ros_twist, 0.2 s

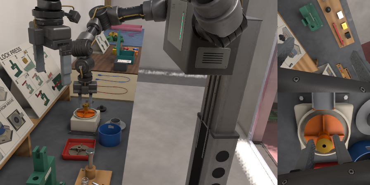R 489 -190 121, 0 0 -100, -100 -4 0, 36. L 532 341 468, 0 0 -100, -64 77 0, 110. Base. Camera 410 965 685, -14 -91 -39, -99 13 7

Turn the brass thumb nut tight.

right_twist: {linear: {x: -0.002, y: 0.001, z: 0.003}, angular: {x: 0.00, y: 0.01, z: 1.92}}
right_gripper: {position: 0.036}
left_twist: {linear: {x: 0.000, y: 0.000, z: 0.000}, angular: {x: 0.00, y: 0.00, z: 0.00}}
left_gripper: {position: 0.110}
cmd_vel: {linear: {x: 0.000, y: 0.000}, angular: {z: 0.00}}
